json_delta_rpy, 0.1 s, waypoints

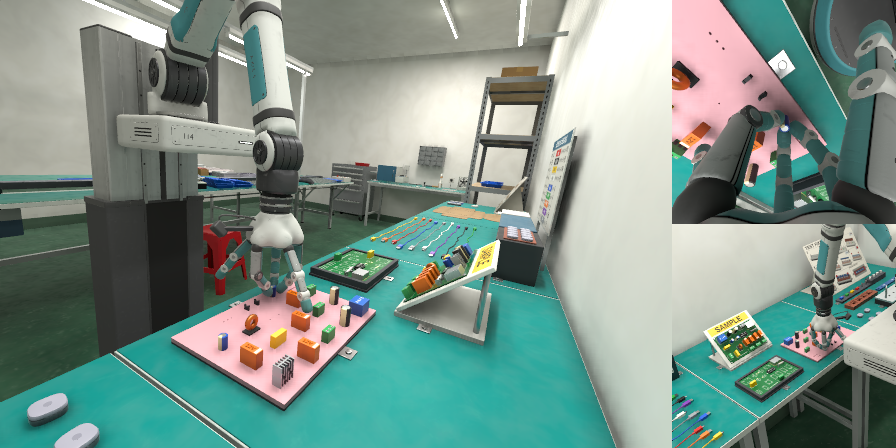R 494 -103 20, 0 0 -100, 0 100 0, 10, tips 0 -12 146, 105 -34 136, 8 11 146, -8 11 146, -104 -34 137. Base. Camera 850 -522 275, -47 86 -22, 86 50 9

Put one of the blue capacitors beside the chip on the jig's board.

{"arm": {"position": {"x": 0.5, "y": -0.6, "z": 0.4}, "grip": 0.00, "thumb": {"thumb_x": 0.0, "thumb_y": 3.4, "thumb_z": -2.2}, "index": {"index_x": -3.3, "index_y": 1.3, "index_z": 2.5}, "middle": {"middle_x": -1.5, "middle_y": -2.3, "middle_z": -1.8}, "ring": {"ring_x": 2.0, "ring_y": -2.5, "ring_z": -1.4}, "little": {"little_x": 3.3, "little_y": 1.1, "little_z": 2.0}}}
